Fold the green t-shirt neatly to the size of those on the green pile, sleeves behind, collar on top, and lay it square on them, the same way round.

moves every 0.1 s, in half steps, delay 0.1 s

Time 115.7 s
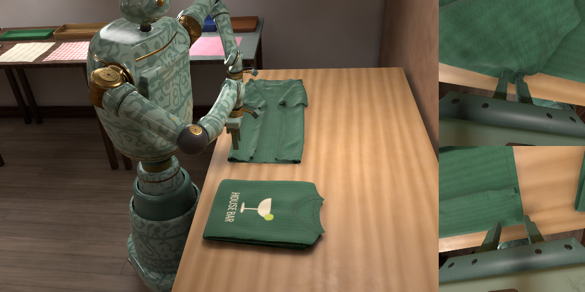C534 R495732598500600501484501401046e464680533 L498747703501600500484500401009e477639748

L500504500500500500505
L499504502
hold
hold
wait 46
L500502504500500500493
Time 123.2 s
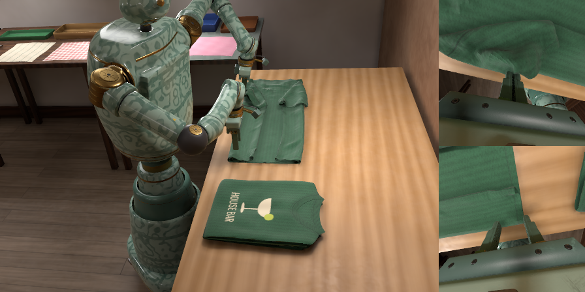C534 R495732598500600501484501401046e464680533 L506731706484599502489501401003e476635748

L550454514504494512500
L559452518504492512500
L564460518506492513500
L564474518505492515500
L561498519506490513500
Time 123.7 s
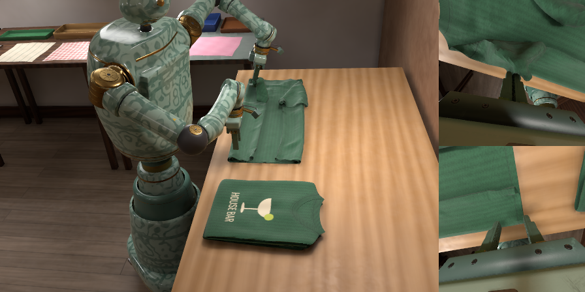C534 R495732598500600501484501401046e464680533 L521720710472596504496503400003e484640746

L559518518508488514500
L553538516509488512500
L549548516509490512500
L543548515508490510500
L538542511508490510500
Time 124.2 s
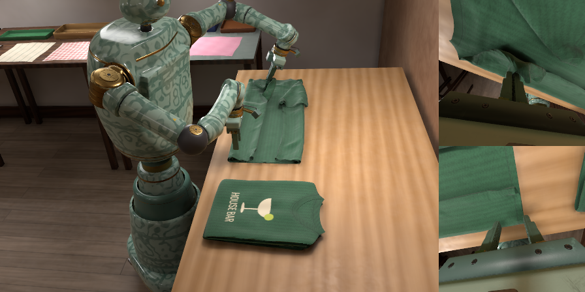C534 R495732599500600501484501401046e464680533 L536727714459591506505509400003e497655739

L531532510507492507500
L527526510507494507500
L523524509506496506500
L519522507505496508500
L517516506
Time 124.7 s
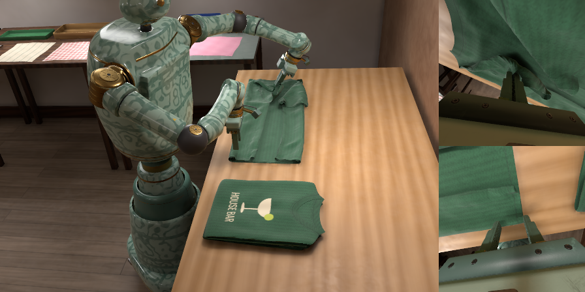C534 R495732598500600501484501401046e464680533 L543735716451587507510514402003e504665731

L514514504504498505500
L510512504504498505500
L508510502504496505500
L508508502
L506506501503498502500
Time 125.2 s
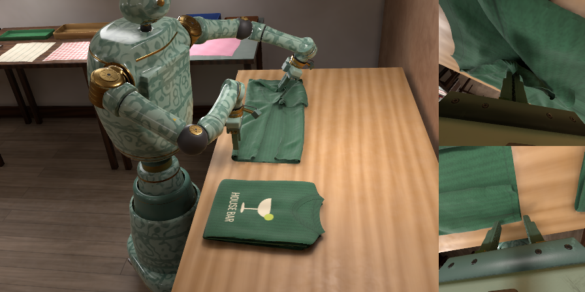C534 R495732598500600501484501401046e464680533 L546738717447584508512517402003e508669726

L505506503502498504500
L503506502
hold
hold
hold
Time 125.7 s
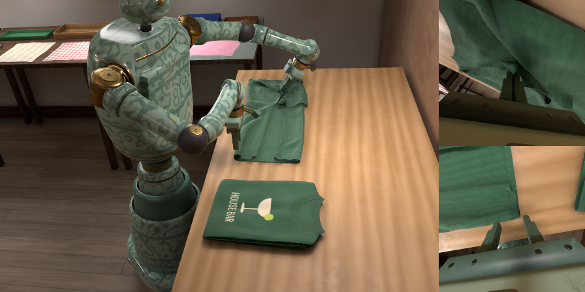C534 R495732599500600501484501401046e464680533 L547740718445583509513519403003e510671723

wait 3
L500498500
L498498499
L493500496
L488500493501498498500
L485500491
L486500492499500497500
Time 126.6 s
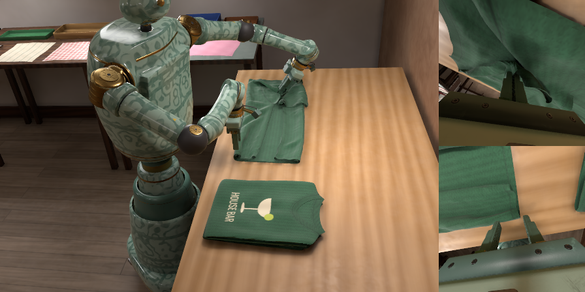C534 R495732598500600501484501401046e464680533 L546740717446584509513519403003e508670725

L490500494499500497500
L495498497499500497510
L497498498499500497500
L498498499498500499513
hold
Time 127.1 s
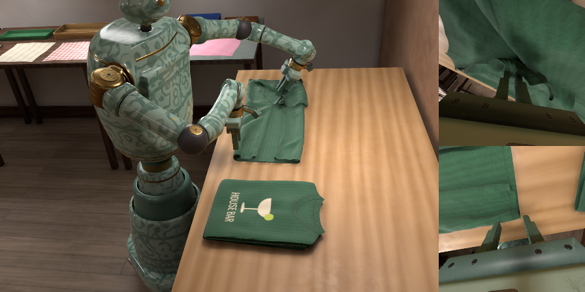C534 R495732598500600501484501401046e464680533 L544740716448585509513518403013e507669727

hold
L500492500499502494500
L504484500496504488500
L506474501495506485500
L510468499494508487503
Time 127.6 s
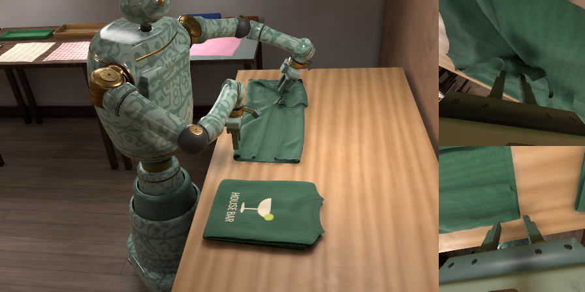C534 R495732598500600501484501401046e464680533 L545738716451587508513516402026e505667729

L515466498494508487500
L518466497494506487500
L520472498495506485500
L520480498495506485500
L521490496494508487500
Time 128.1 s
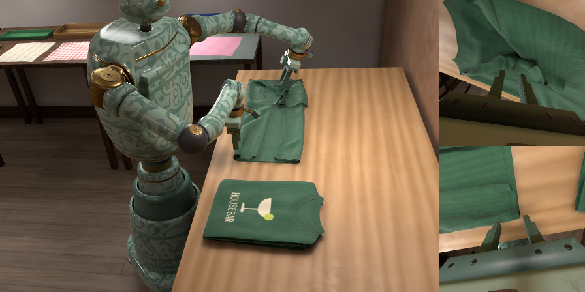C534 R495732598500600501484501401046e464680533 L549730715465593506507509401029e502661734

L523496493495510485500
L526500485495510485500
L526500481496510483500
L529500476496510483500
L531500472495512485500
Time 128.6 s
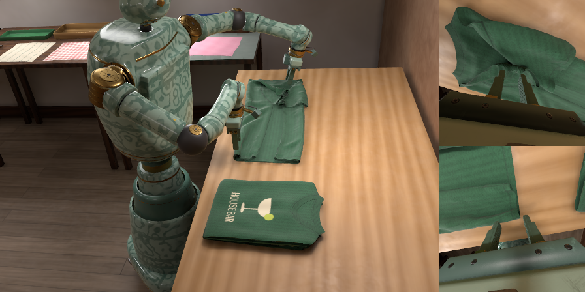C534 R495732599500600501484501401046e464680533 L555729712476597504501505400029e502661734

L533500466495512485500e511504490
L535500463496510483500e515504488
L540500459496510483500
L541502457496510483500
L542502455495512485500
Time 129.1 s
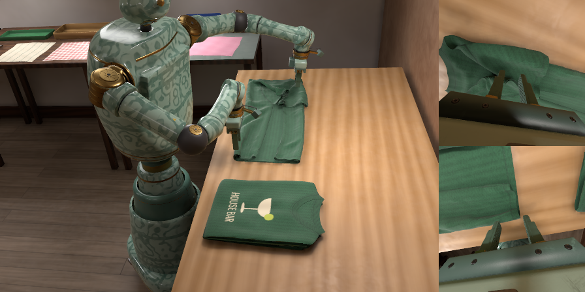C534 R495732598500600501484501401046e464680533 L566730702492600502490501401029e506664730

L541502457495510485500
L527500472497506489500
L509500489
hold
hold
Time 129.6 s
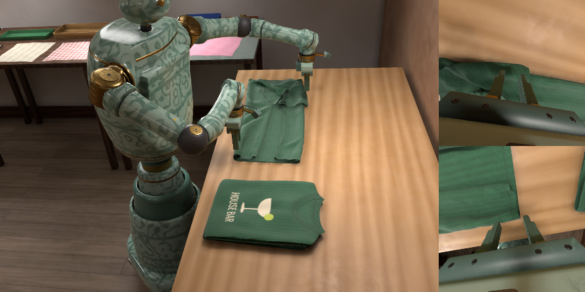C534 R495732598500600501484501401046e464680533 L573730695500600500484500401029e508666727

R514502511500500500507 L493500503500498500500
R529506522500500500515 L491498504500496500503
R533508527e513508541 L490498505500496500500
R532508524498500499507e510510537 L490498505500496500500
R525510520 L487500506500494500500
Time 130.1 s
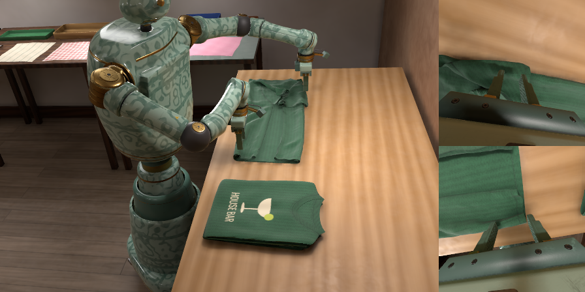C534 R500734602500600500484500401061e466681538 L571730696500600500486500401032e507665728

R520512517500500500507 L485500505499494502500
R515514514 L484498507499494502500
R510514511 L483498508500494500500
R505518508 L481500507500492500500
R501522506 L479498508500490500503
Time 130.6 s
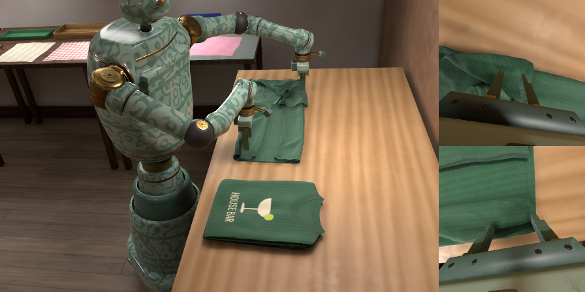C534 R505737606499600500484500401075e467683545 L568730697500600500491500400032e505663731

R499526506 L476500509500490500500
R497524505 L477498511500490500500
R496520502 L475498510500490500500
R497516501 L472498511500488500500
R494508501 L471500513499488502500
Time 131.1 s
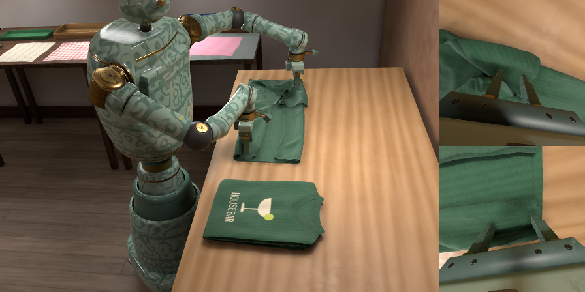C534 R505743608500600500484500401075e466687547 L562730700500600500500500400035e500660735

R489502503 L471500513499488502503
R482500503 L470500514500486500500
R475500503 L470498514500486500503
R470500503 L467498515500486500500
R467500503 L468498513500486500500
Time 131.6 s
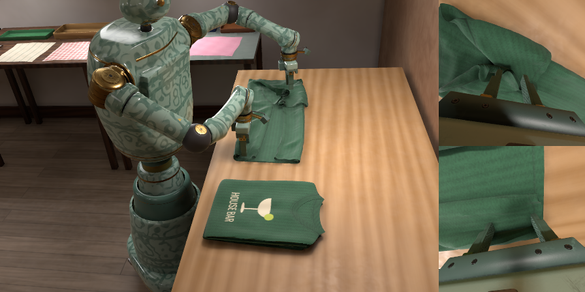C534 R501745608500600500484500401075e464688546 L554730704500600500514500401039e494652740

R466500505 L468498513500488500500
R464498506 L470500514499488502500
R464500506 L471500513499488502500
R466500505e491510495 L472498511500488500503
R472500504 L474498512500488500500
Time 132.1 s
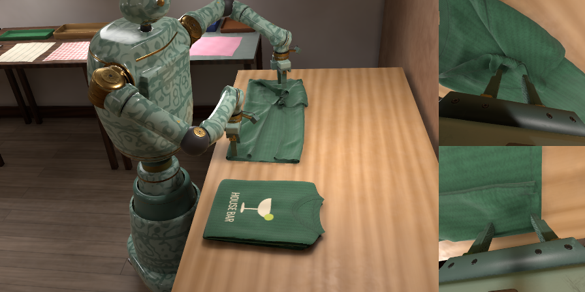C534 R492745610500600500484500401075e463689543 L546730707500600500525500403041e489645743

R475498503 L476498513500488500500
R482500503 L478500510500490500500
R487500502500500500494 L479500508500492500500
R494494499 L480500509500492500500
R499488494500500500494 L481498507499492502503
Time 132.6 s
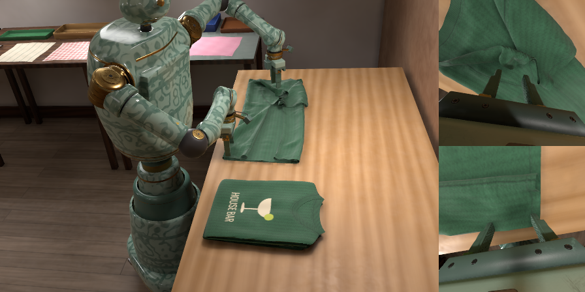C534 R487745611500600500484500401069e462690542 L540730710501600500535500406042e486640745

R501482491 L486498508500494500500
R502476489500500500493 L487500506500494500500
R502470485 L488500504500494500500
R506466483500500500494 L488498504
R509462482 L490498505500496500500
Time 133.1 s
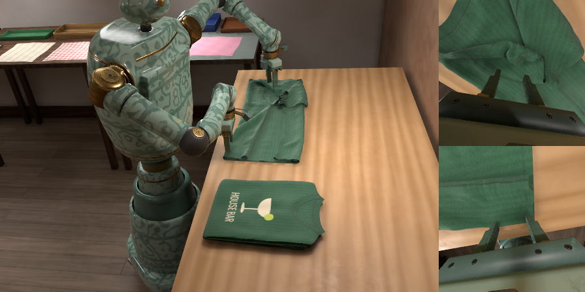C534 R488740608500600500484500401056e463686540 L537730712500600500540500408045e484638745

R510464480 L491498504500496500500
R506476487
L497500501
R500498500
hold
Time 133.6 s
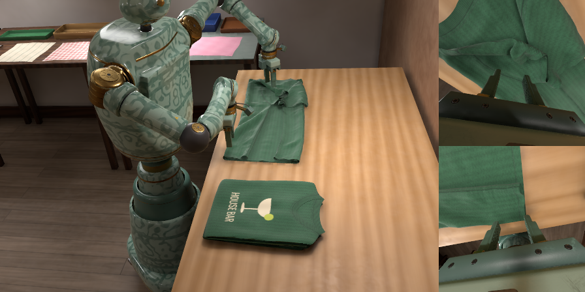C534 R489733605500600500484500401050e465681536 L535730713500600500542500409045e483636745

R502502501500500500504 L497500501
R510508506 L494510510
R516516512500500500503e499518521 L490522520
R519520514 L488528523
R518520513500500500503 L489526521500500500497
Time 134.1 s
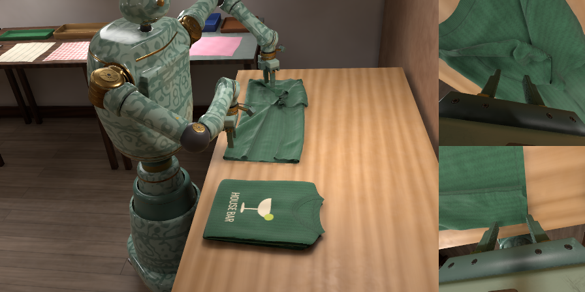C534 R491734606500600500484500401057e465682538 L534733715500600500542500409045e483636745

R514518511 L491522518
R509520508 L493522512
R506520506 L496522507
R504520505 L497522505
R502522504 L498520503
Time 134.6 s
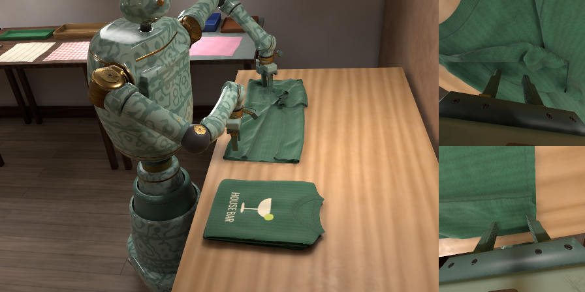C534 R495741608500600500484500401060e464687543 L532740719500600500542500409042e484638745

R501522503 L498518503
R501516503 L498514503
R502510501 L500510504
R504506500 L504504505
R507502500 L509500505
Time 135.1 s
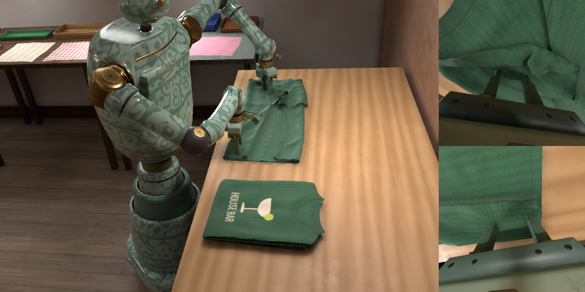C534 R496745609500600500484500401060e463689544 L532744720500600500542500409042e485640745

R510500499 L516498508
R514498497 L523498509
R517498496 L529498511
R521498496 L534498514
R523500497 L536498515
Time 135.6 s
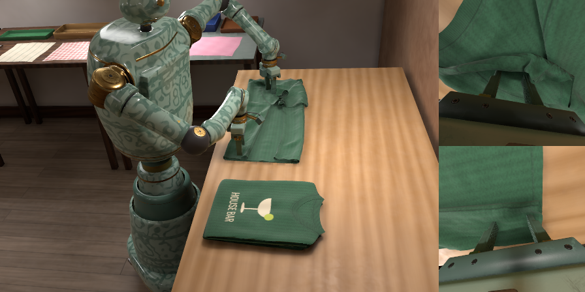C534 R499745608500600500484500401060e464689546 L538744722500600500542500409042e487643744

R523500497 L536498515
R524500496 L536498515
R526500495 L533498511
R525498497 L530496512
R524498496 L529496513
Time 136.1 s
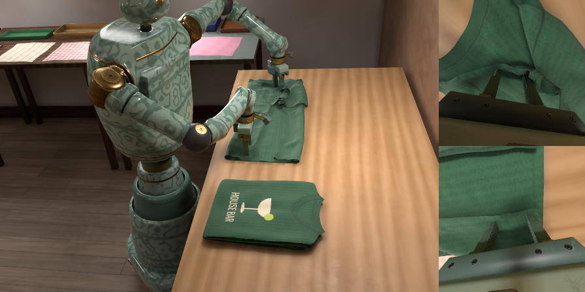C534 R505745608500600500484500401060e465688547 L546744726500600500542500409042e489647743

R522498495 L528496515
R521500496 L528496515
R517500499 L528492515
R513500498 L528492512
R511498497 L525490509
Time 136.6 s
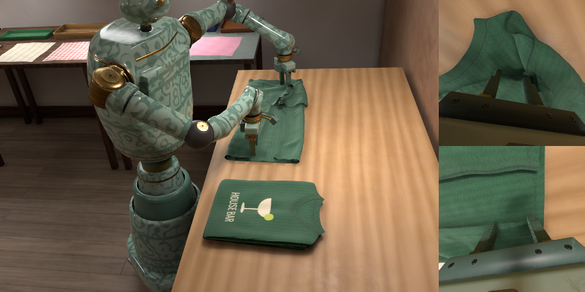C534 R511745607500600500484500401060e466687550 L554743729500600499542499409042e492651742

R507498497501500498497 L523490505
R503492499500500500496 L521486501503504499500
R498486499 L518482497503508499497
R497478498 L518476497500510500500
R496472495 L518470497500510500500
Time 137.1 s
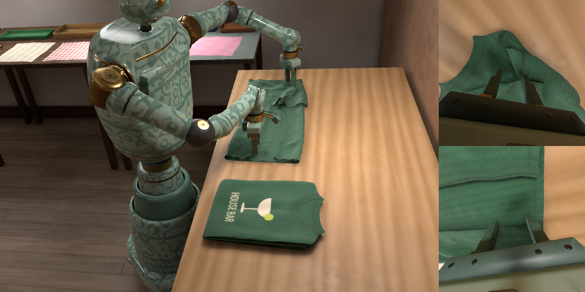C534 R513744606500600500484500401056e467686550 L560740730500600500539500408039e495654740

R496468495 L517468496500510500500
R494468494e502490489 L515472495500512500497
R493472496 L515478495500512500500
R493478496500500500497 L515484495500510500500
R493484496 L516492493500512500500
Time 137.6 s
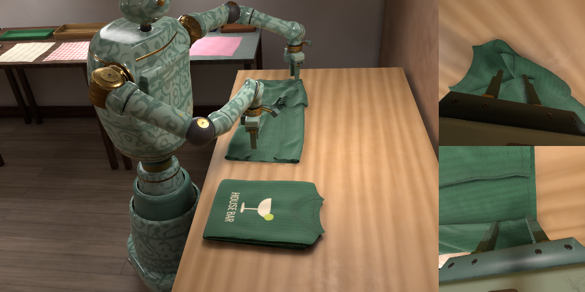C534 R511736605500600500484500401055e468682547 L565732729500600500529500404036e497655739

R491490495 L516496489500516500500
R490492494 L514500481500518500500
R490492494 L512498477501516498497
R487494494 L512498470501516498500
R484494495500500500497 L512498465500518500500
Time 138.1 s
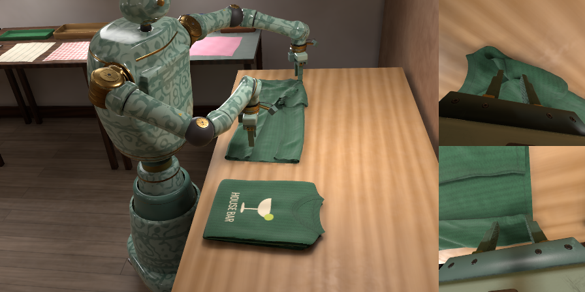C534 R509733604500600500484500401053e468681544 L569732725500600500515500401033e500658736

R483494494 L511500460500518500500
R483496494 L509500454500516500500
R481496493 L508498449500516500500
R481496493 L508498444500516500497e518508483
R478496494 L506500440498516499500
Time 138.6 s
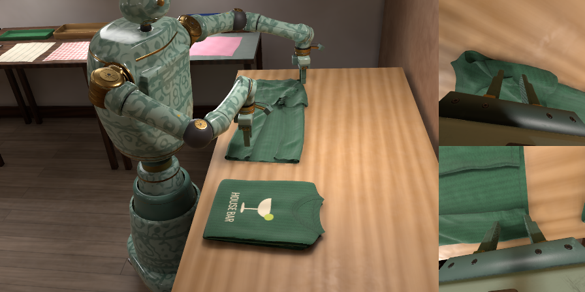C534 R505732602500600500484500401050e467681540 L571732713500600500499500400033e504662732

R478498494500500500496 L507500439498516499500
R476498493 L507500436500518500500
R478498494 L507498436500516500500
R486498496 L503498457500510500500
R494500499
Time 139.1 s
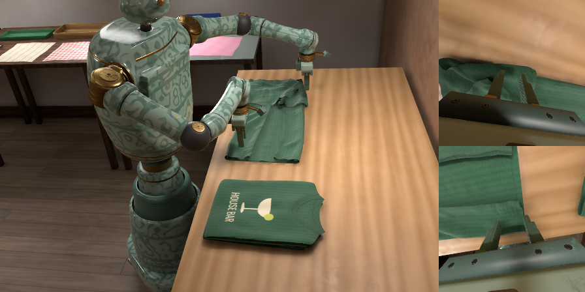C534 R500732601500600500484500401046e465680537 L573732698500600500486500401030e508665727

hold
hold
L500514493
L502528485
L502534482
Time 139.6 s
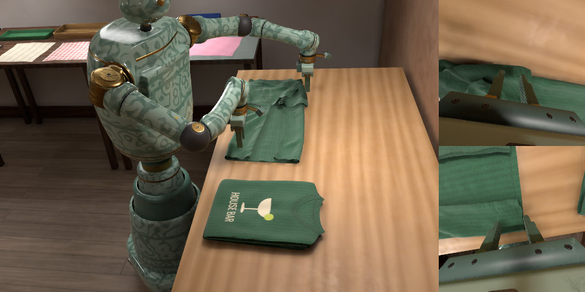C534 R499732600500600500484500401046e465680536 L573733696500600500484500401030e509666726

L501532484
L499530486
L500526488
L501522491
L500520493
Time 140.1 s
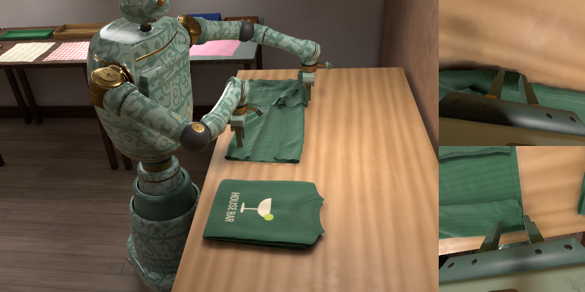C534 R499732601500600500484500401046e465680536 L574741692500600500484500401030e510670722

L498516496
L499514497
L499514497
L499512497
L498508499
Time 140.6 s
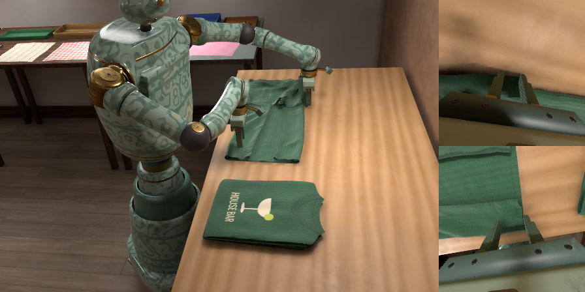C534 R499732601500600500484500401046e465680536 L574746690500600500484500401030e511673721

L500504500
L500504500
hold
L498504499500500500496
L499504502
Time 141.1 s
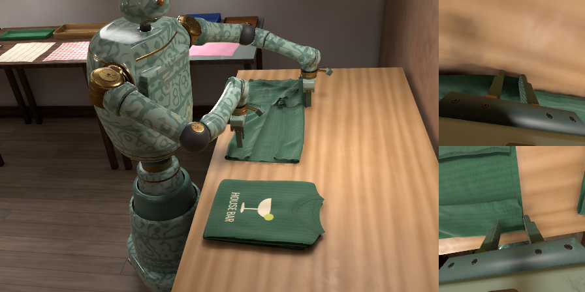C534 R499732600500600500484500401046e465680536 L574747690500600500484500401026e511673720

hold
hold
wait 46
L499504502500500500496
hold
L498504503
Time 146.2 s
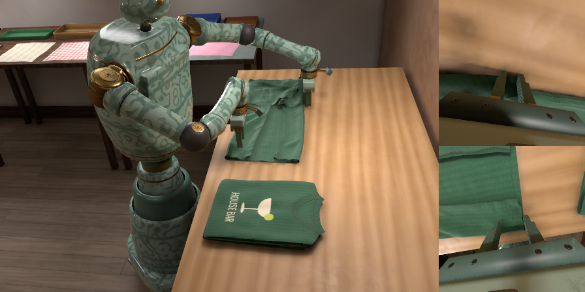C534 R499732600500600500484500401046e465680536 L574747690500600499484499401022e511673720

hold
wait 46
L499504502500500500496
hold
L500504504
L500504504503500499497
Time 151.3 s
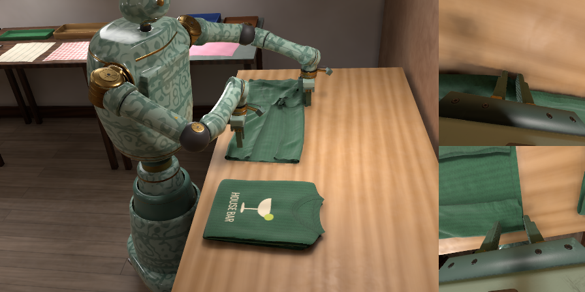C534 R499732600500600500484500401046e465680536 L574747691500600499484499401018e511673721

L498504503503500499491
hold
L499504502500502500509
hold
hold
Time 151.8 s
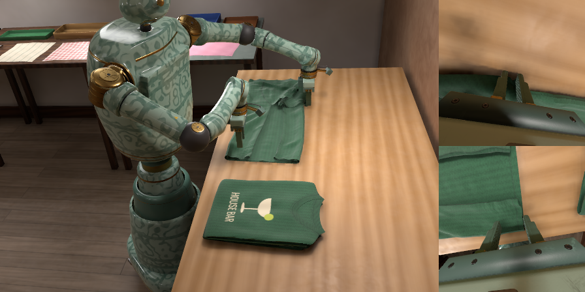C534 R499732600500600500484500401046e465680536 L574747691500600500484500401018e511673721

hold
L497504501500500500496
hold
L499504502
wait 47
L499504502500500500493
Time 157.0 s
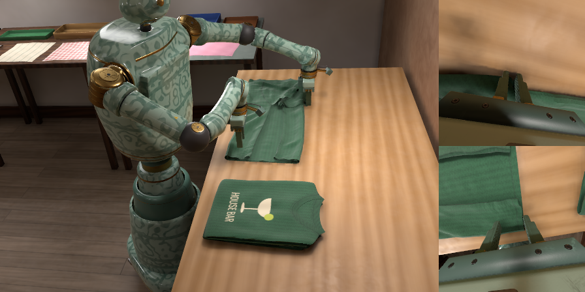C534 R499732600500600500484500401046e465680536 L574747691500600500484500401014e511673721

L500504504500500500493
L499502506500500500495
hold
hold
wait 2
L499496502
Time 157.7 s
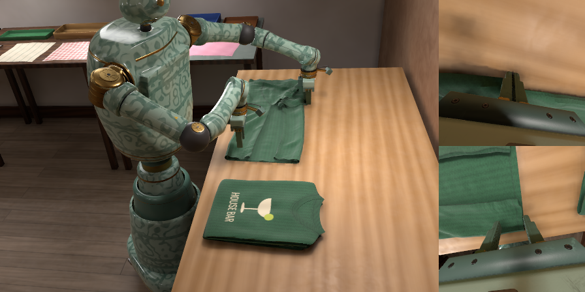C534 R499732600500600500484500401046e465680536 L574747691500600500484500401003e511673721

L498488503
L499480502
L499474502
L498470503
L500466504
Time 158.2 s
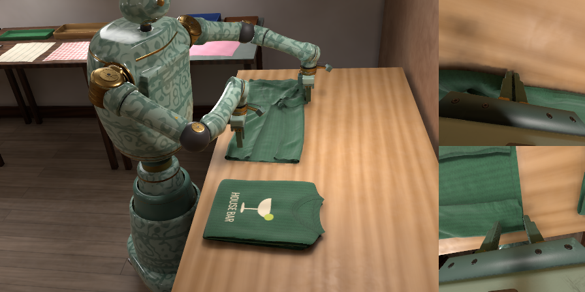C534 R499732601500600500484500401046e465680536 L574743692500600500484500401003e510671722

L499462506
L497458505
L496454507
L493454507499502497500
L491454511499504494500
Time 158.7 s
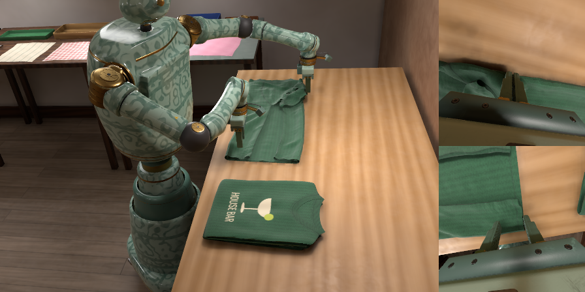C534 R499732600500600500484500401046e465680536 L573731694501600500483500401003e509665726

L489452514500504493500
L486452515500504493500
L483456516500504493500
L482460517500506493500
L482464517499506494500
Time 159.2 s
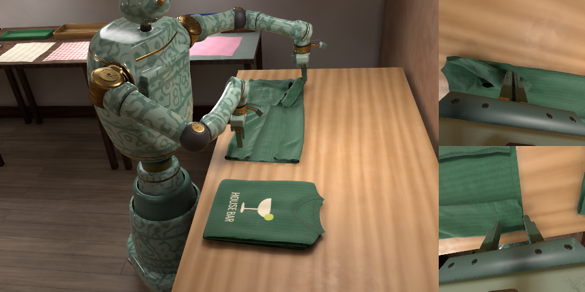C534 R499732601500600500484500401046e465680536 L570719698508600499479501402003e502658734

L484470514499504494500
L487474513499502494500
L487478513499502497500
L488482512499502497500
L488484509499502497500
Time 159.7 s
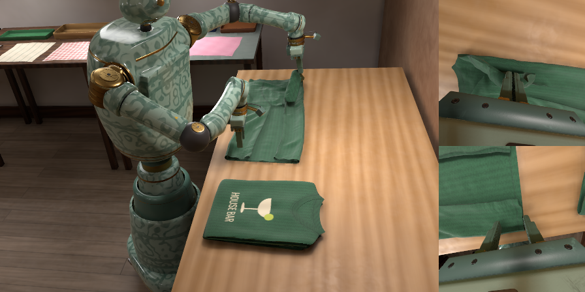C534 R499732601500600500484500401046e465680536 L566713701513599498476501403003e497652739

L490486508499502497500
hold
hold
hold
hold
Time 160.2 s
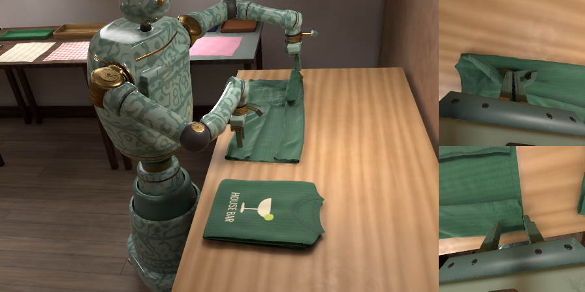C534 R499732601500600500484500401046e465680536 L565711702514599498476501403003e495650740

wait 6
L493502503499502497500
L490506505500502496500
L487508506500502496500
L487510506499502494500
L484512507499502494500
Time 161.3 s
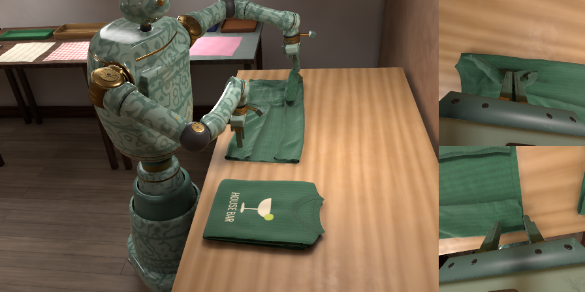C534 R499732601500600500484500401046e465680536 L563713703516599498474502403003e492648742

L481514507498502492500
L479516508499502490500
L475518510499502490500
L472522511497504489500
L471526513498504487500
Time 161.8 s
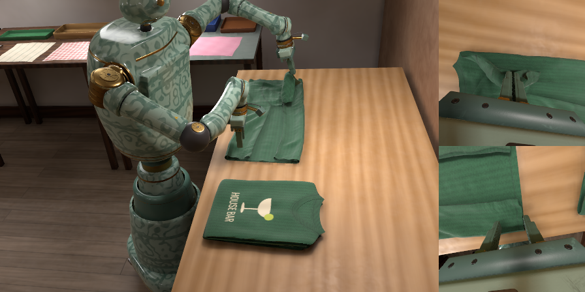C534 R499732601500600500484500401046e465680536 L559717705523597496473503404003e487643744

L470526514499504486500e467482512
L468528513499504483500e469480509
L468528513497504482500e470478507
L467530512499504483500
L469528512499504483500
